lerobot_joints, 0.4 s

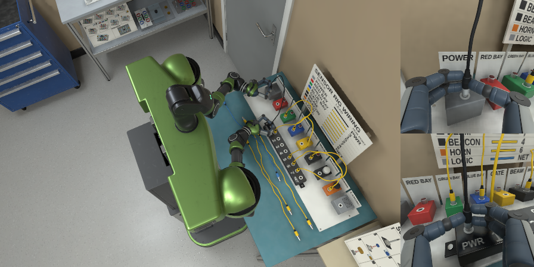R joints -64 13 47 62 44 42, 491 156 915, 97 -24 -8, -24 -97 2, 7, tips 0 -11 125, 12 13 130, -12 13 130. L joints 40 14 51 82 -97 -24, 586 352 936, 94 -33 -8, -33 -94 -1, 7, tips 0 10 124, 12 -14 130, -12 -14 131. Torso joints 749. Base. Camera 8 -379 2434, 6 40 -92, 92 -39 -11
{"right_j1.pos": -63.9, "right_j2.pos": 13.2, "right_j3.pos": 47.2, "right_j4.pos": 61.8, "right_j5.pos": 44.0, "right_j6.pos": 41.7, "right_grip.pos": 6, "right_thumb_x.pos": 0.0, "right_thumb_y.pos": -11.3, "right_thumb_z.pos": 125.0, "right_index_x.pos": 11.5, "right_index_y.pos": 13.2, "right_index_z.pos": 129.7, "right_middle_x.pos": -11.5, "right_middle_y.pos": 12.8, "right_middle_z.pos": 130.3, "left_j1.pos": 40.4, "left_j2.pos": 13.5, "left_j3.pos": 51.1, "left_j4.pos": 82.3, "left_j5.pos": -97.2, "left_j6.pos": -24.0, "left_grip.pos": 5, "left_thumb_x.pos": 0.0, "left_thumb_y.pos": 10.1, "left_thumb_z.pos": 124.1, "left_index_x.pos": 11.5, "left_index_y.pos": -13.8, "left_index_z.pos": 130.1, "left_middle_x.pos": -11.5, "left_middle_y.pos": -14.0, "left_middle_z.pos": 130.7, "t1.pos": 748.9, "forward.pos": 0.0, "left.pos": 0.0, "turn_left.pos": 0.0}

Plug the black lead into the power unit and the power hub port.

{"right_j1.pos": -63.8, "right_j2.pos": 15.6, "right_j3.pos": 41.0, "right_j4.pos": 58.4, "right_j5.pos": 45.7, "right_j6.pos": 46.3, "right_grip.pos": 0, "right_thumb_x.pos": 0.0, "right_thumb_y.pos": 0.6, "right_thumb_z.pos": 117.9, "right_index_x.pos": 11.5, "right_index_y.pos": -0.7, "right_index_z.pos": 120.9, "right_middle_x.pos": -11.5, "right_middle_y.pos": 1.0, "right_middle_z.pos": 123.9, "left_j1.pos": 40.4, "left_j2.pos": 15.4, "left_j3.pos": 46.0, "left_j4.pos": 81.9, "left_j5.pos": -96.7, "left_j6.pos": -27.1, "left_grip.pos": 0, "left_thumb_x.pos": 0.0, "left_thumb_y.pos": -0.9, "left_thumb_z.pos": 117.2, "left_index_x.pos": 11.5, "left_index_y.pos": 0.0, "left_index_z.pos": 122.1, "left_middle_x.pos": -11.5, "left_middle_y.pos": -1.1, "left_middle_z.pos": 123.9, "t1.pos": 748.6, "forward.pos": 0.0, "left.pos": -0.1, "turn_left.pos": 0.0}
